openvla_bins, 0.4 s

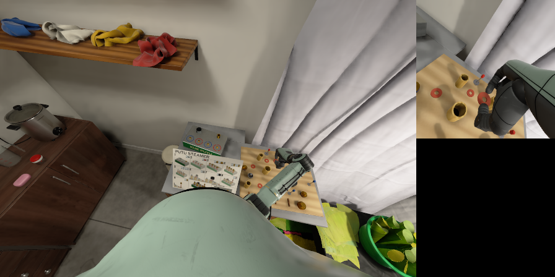R 447 151 928, -2 59 80, 19 -79 59, 15, tips 23 32 129, 24 79 131, 8 54 78, -13 50 69. Base. Camera 1767, 2 -60 -80

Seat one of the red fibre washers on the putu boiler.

59 102 149 128 125 124 0 128 128 128 128 128 128 128 128 128 128 128 128 128 128 128
